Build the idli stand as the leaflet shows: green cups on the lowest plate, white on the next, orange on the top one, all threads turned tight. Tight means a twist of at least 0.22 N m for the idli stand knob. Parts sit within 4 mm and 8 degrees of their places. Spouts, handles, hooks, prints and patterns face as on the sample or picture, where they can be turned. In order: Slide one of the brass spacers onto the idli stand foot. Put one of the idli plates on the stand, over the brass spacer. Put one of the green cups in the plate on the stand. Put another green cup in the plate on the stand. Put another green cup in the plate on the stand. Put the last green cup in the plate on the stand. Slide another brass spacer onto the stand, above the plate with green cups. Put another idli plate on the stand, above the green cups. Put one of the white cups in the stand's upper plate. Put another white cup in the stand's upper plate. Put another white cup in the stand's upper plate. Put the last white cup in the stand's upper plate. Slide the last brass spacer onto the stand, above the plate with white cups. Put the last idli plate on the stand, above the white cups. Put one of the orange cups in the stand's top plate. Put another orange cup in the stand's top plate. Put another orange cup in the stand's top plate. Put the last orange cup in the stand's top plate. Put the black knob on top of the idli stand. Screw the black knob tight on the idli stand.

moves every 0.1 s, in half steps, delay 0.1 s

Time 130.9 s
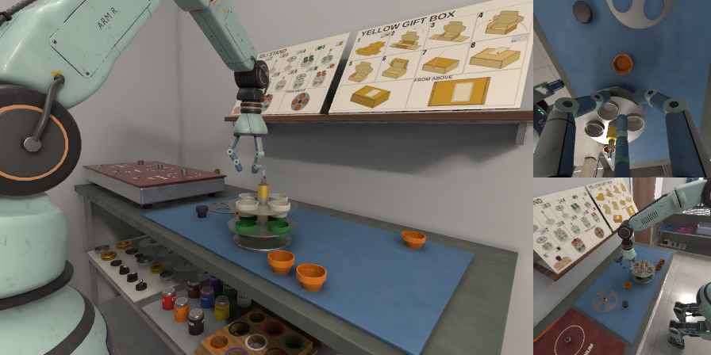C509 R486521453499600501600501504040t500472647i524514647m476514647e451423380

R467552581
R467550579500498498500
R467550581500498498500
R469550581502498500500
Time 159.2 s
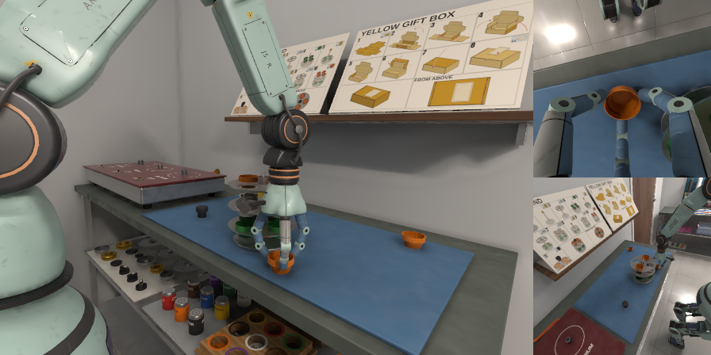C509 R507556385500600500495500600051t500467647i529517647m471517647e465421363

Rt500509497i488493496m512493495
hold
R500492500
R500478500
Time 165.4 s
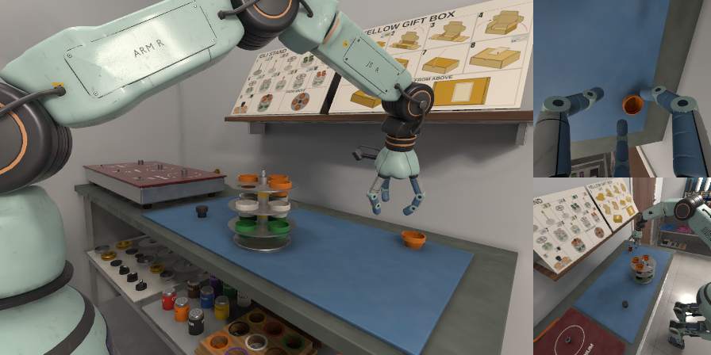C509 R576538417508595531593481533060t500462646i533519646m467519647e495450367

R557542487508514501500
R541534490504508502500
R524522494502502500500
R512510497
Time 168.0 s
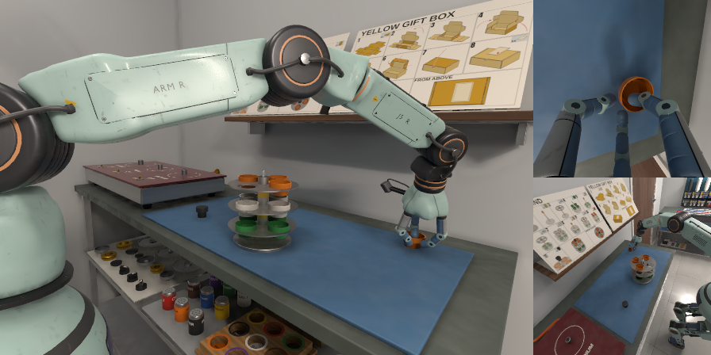C509 R590556414511593535596482520020t500482646i515509647m485509646e506471365

Rt500504500i495497499m504497500
Rt500504500i495497500m504497500
Rt500504500m504498500
Rt500504500i501500500m501500500
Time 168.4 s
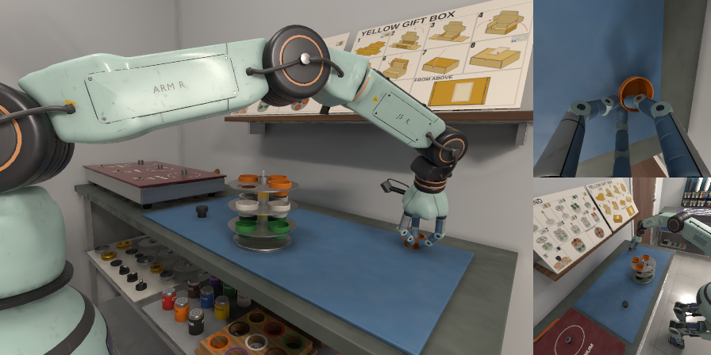C509 R590556414511593535596482520008t500488646i510506647m489506647e506471365

Rt500501499i497498498m503499498
R500502500t500504497i492495495m507496496
Rt500506496i488493493m510495494
R500498500m508496496
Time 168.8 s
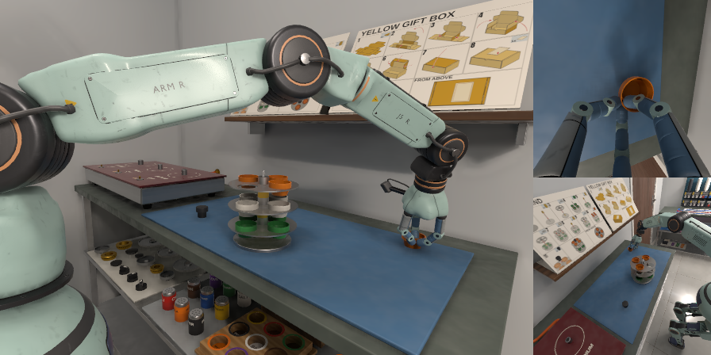C509 R590556413511593535596482520004t500490646i509505647m492504646e506471365

R498488498m508498496
R492476499t500505498
R476460498m508499497
R457446496498500500500
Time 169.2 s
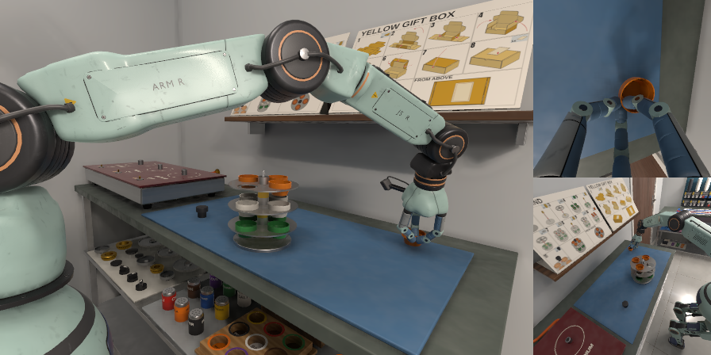C509 R590554413511593535596482519002t500491645i508505646m492503645e505469365

R441436491
R429434490498498500500
R421438491496496502500
R417440491496496502500
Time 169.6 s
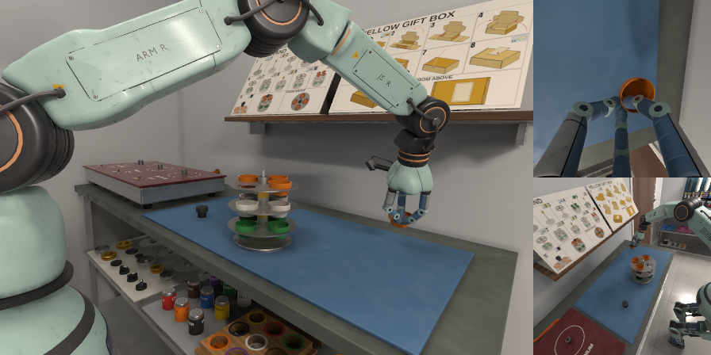C509 R578541412511593534596481520002t500491645i508505646m492503646e495449364

R415440490496496502500
R413442488496494502500i490493494m508500496
R413446490496494502500
R411448490494496503500
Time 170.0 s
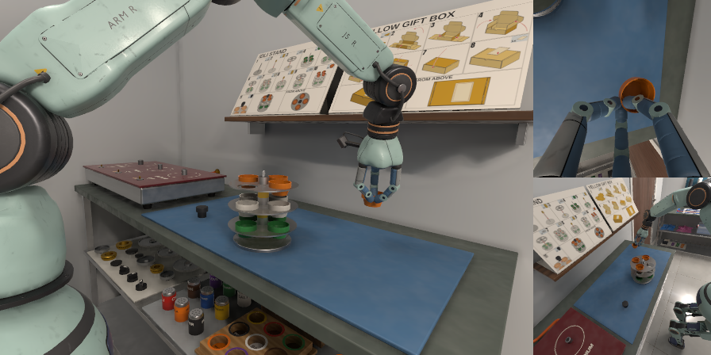C509 R559528410510594532596482523002t500491645i508505646m493503646e481431362

R411452490494496503500
R411456490496496502500
R409458490496496502500
R407462488496496502500
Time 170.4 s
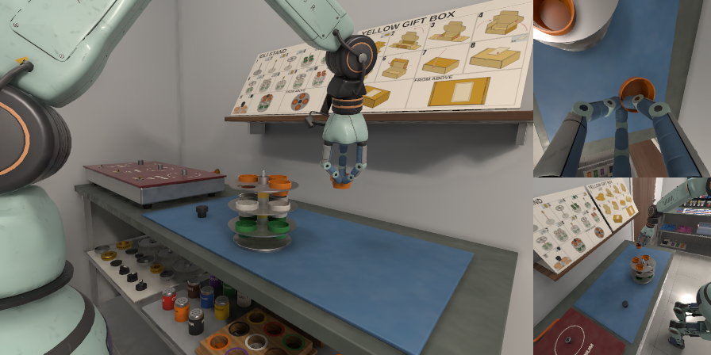C509 R539518407508595530595483527002t500491645i508505646m493503645e464418358

R405466488496496502500
R403472489496496504500
R401480491496496504500m508501497
R401486491496496502500
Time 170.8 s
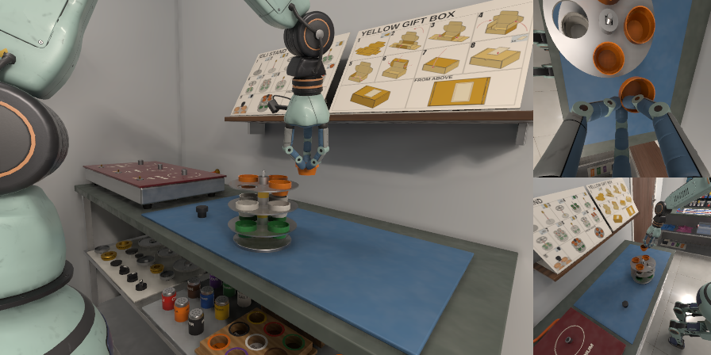C509 R517510405507596528594485530002t500491645i508505646m493503645e446410351

R401494493496496502500
R399504495496496502500
R414520502
R435530510
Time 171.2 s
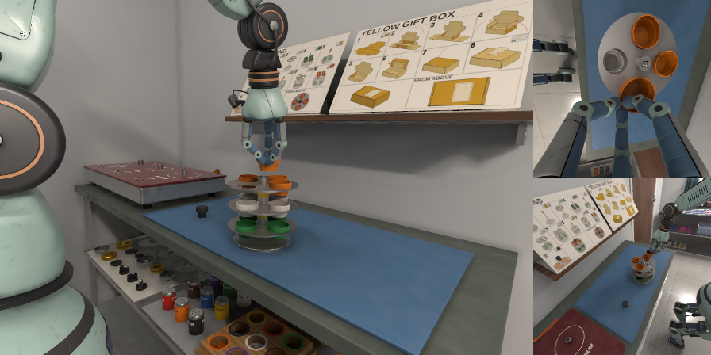C509 R495509403505597525594486532002t500491645i508505646m493504646e432406343

R465530515
R487522517500498502500
R499512510
hold
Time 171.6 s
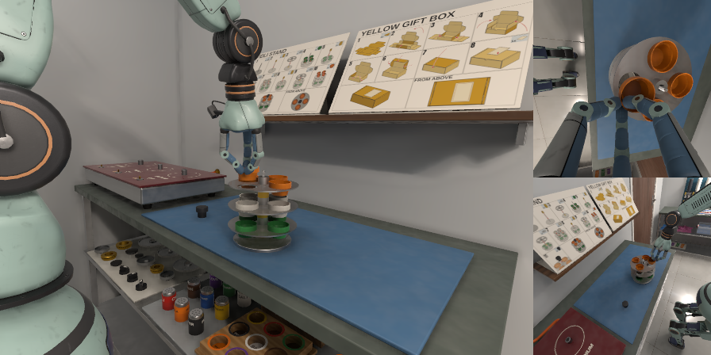C509 R486515406505597525593487533002t500491645i508505646m493504646e431406342

R500500500
hold
Rt501504498m507501497
R500504500498500502500
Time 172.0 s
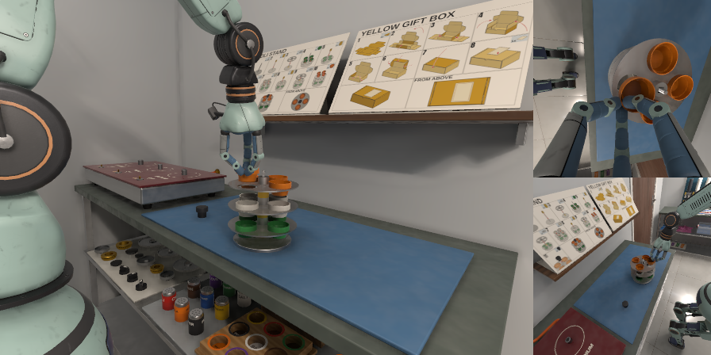C509 R486516407504597525593487534002t500491645i508505646m493504646e432406343

R502510502496500504500
R502522502496500504500
R500530502
R500528500
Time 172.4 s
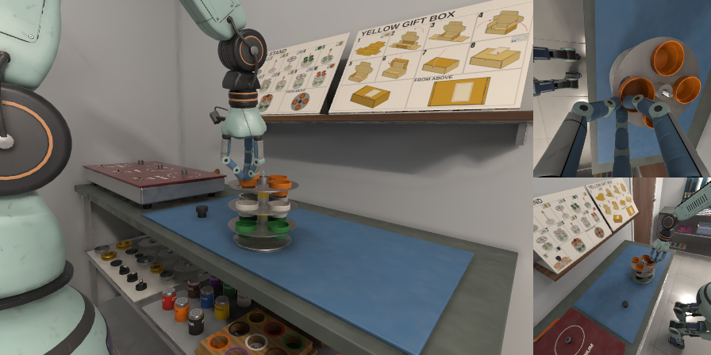C509 R487519407502597523594490534002t500491645i508505646m493504646e434406345

R500520498
R500510500
R500504500
hold
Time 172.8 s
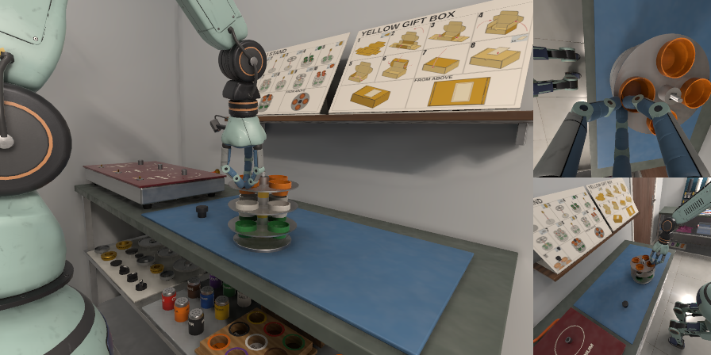C509 R487523407502597523594490534002t500491645i508505646m493504646e437407347

hold
R500498500t501503498i492494495m505501498
Rt500501499i497498498m502500499
R500498500t500499500i501501500m499501500
R500496500t500497500i503502500m497502500
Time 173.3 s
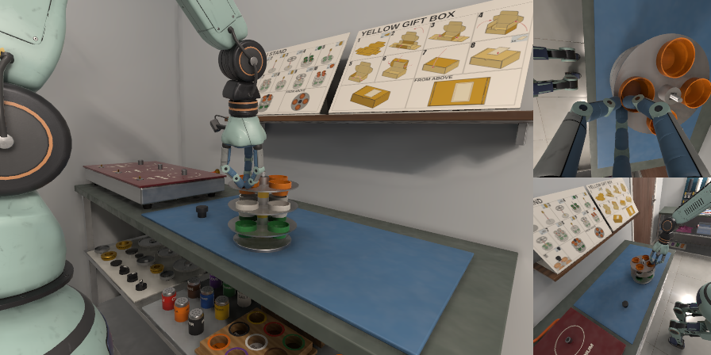C509 R487523407502597523594490534003t500490645i509505647m492503646e437407347

R500488500t500495500i504502500m496503500
R498478502t500483501i515508500m485509501
R491462513500496500500t500480501i518510500m481511501
R482448528498490498500i514508500
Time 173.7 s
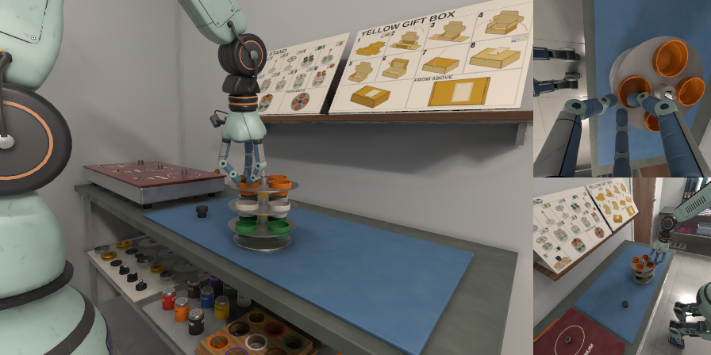C509 R486519407502597523594490534025t500479646i518510647m483509646e435406346

R472454547496480496500t500492500
R465470557495472494500
R463486560495468494500i501501500m499501500
R465498555495466494500
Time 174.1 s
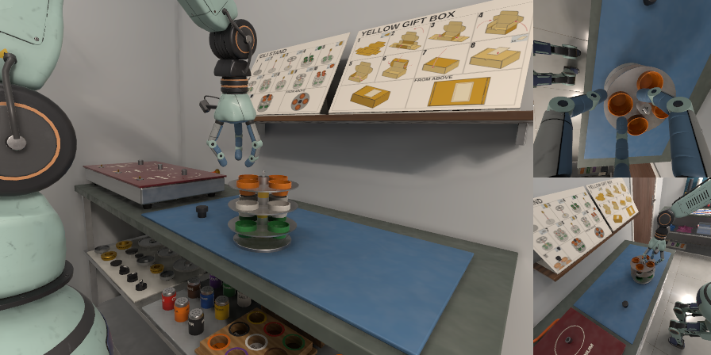C509 R480511418502598520586488550049t500467646i528516647m472516647e434406345

R465510553493464495500
R467516553496466496500
R469520553496466496500
R470524549496466496500
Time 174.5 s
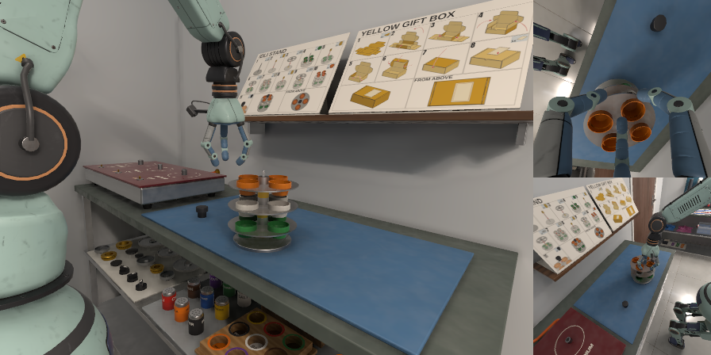C509 R472513430501599516570488571050t500467646i529516647m472516647e438408352

R468528549496466496500
R470530547496466496500
R472534545496466496500
R472536545496466496500
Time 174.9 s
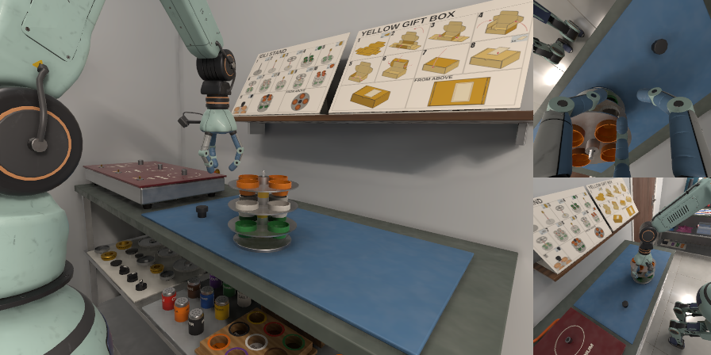C509 R466519440500599512548490587050t500467646i529516647m472516647e441411362

R472536545496466496500
R472538545494466499500
R474540543494466499500
R474540541496466498500
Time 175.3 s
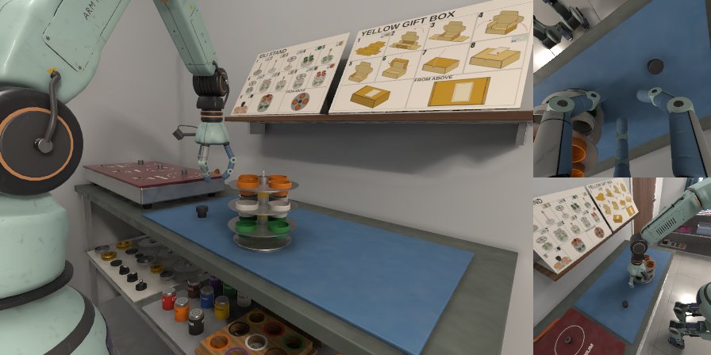C509 R460527450500600507523494597050t500467646i529516647m472516647e442417374

R474540541496466498500
R474542541496466498500
R474544543496466498500
R474544543496468500500
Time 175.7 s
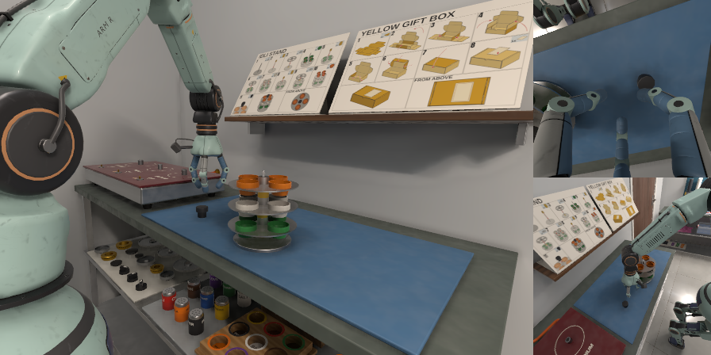C509 R454537459500600503497497600050t500467646i529516647m472516647e442424386

R472548545496472500500
R474548543498480500500
R479538532500488500500
R488522519
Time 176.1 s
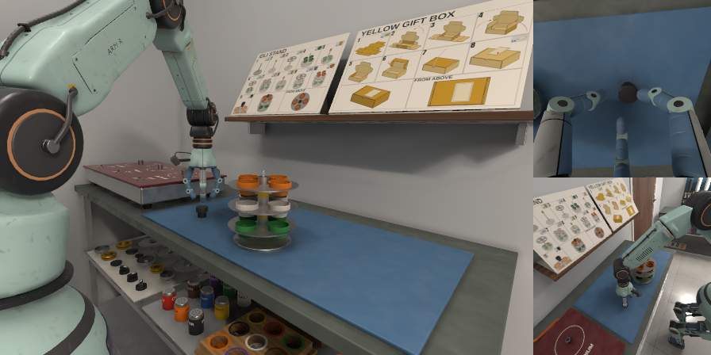C509 R449547469499600499478500598050t500467646i529516647m472516647e441434398

R495510509
R498504502
hold
hold
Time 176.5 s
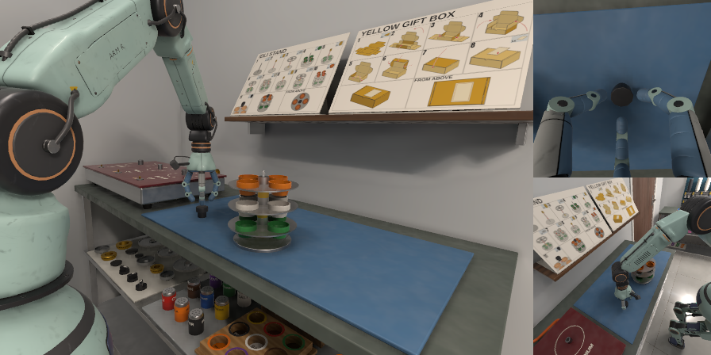C509 R448549471500600500478500597050t500467646i529516647m472516647e440436400

R500506500
R500514500
R500522500
R500528500
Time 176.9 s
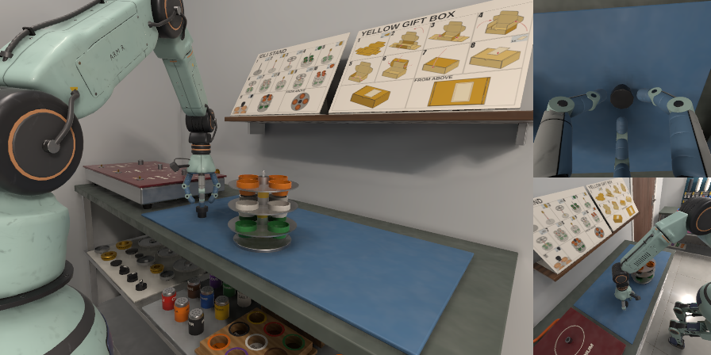C509 R448551471500600500478500598050t500467646i529516647m472516647e440437401

R500524498
R500516498
R500508500
hold
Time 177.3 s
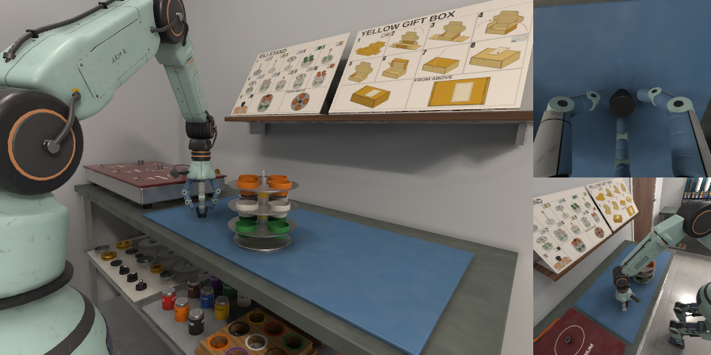C509 R448556470500600500478500598050t500467646i529516647m472516647e441439403

R500500500
hold
Rt500504500i496498500m504498500
hold
Rt500504500i496497500m504498500
Rt500504500i496497500m504498500
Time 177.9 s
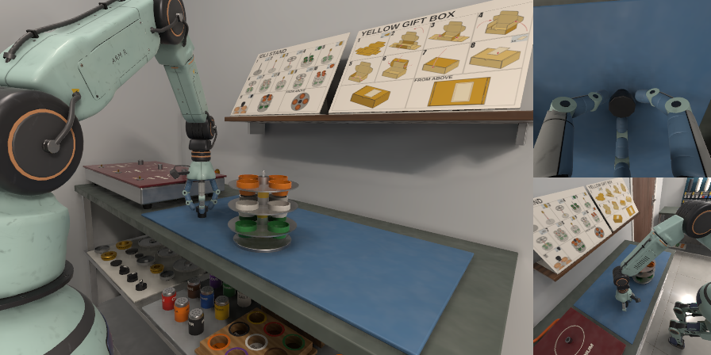C509 R448556470500600500478500598043t500470646i526515647m475515647e441439403

Rt500504500i496497500m504498500
Rt500504500i495498500m504498500
Rt500502500i499500500m501500500
Rt500503499i494497498m505497498
Rt500507497i489494495m511494495
Rt500511496i485492493m515491493
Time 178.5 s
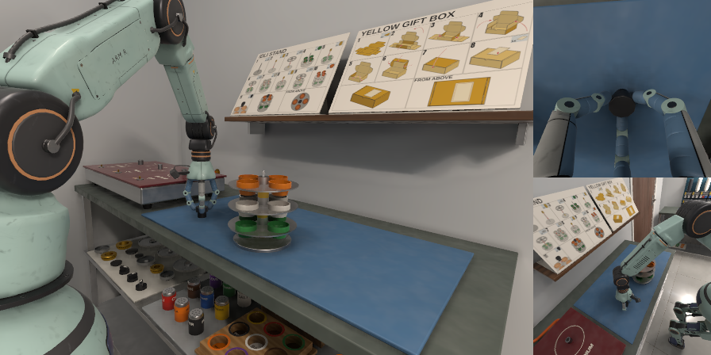C509 R448556470500600500478500598036t500474647i522513647m477513647e441439403

R500498500m514492494
R502488500t500510496i487492494
R504474496500498500500
R513452487500492500500
